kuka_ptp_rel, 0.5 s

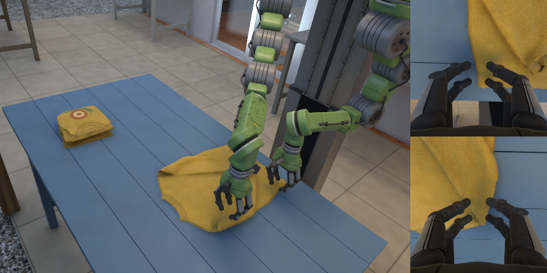R joints -37 40 18 28 147 105 91, 538 144 58, -1 -1 -100, -4 100 -1, 27, tips 18 -21 146, 18 21 147, -18 21 147, -18 -21 147. L joints -13 -50 54 96 137 123 -120, 299 150 39, 0 0 -100, 0 -100 0, 26, tips 19 21 147, 18 -21 146, -18 -21 146, -18 21 147. Torso joints 765. Base. Camera 1064 535 775, -57 -58 -58, -76 64 10

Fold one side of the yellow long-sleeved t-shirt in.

R: PTP_REL {A1 -0.97, A2 10.48, A3 -11.21, A4 -5.54, A5 3.54, A6 -8.62, A7 7.10}
R: GRIP(27.1)
L: PTP_REL {A1 -0.46, A2 0.27, A3 -0.40, A4 -0.12, A5 0.22, A6 -0.41, A7 0.70}
L: GRIP(26.4)
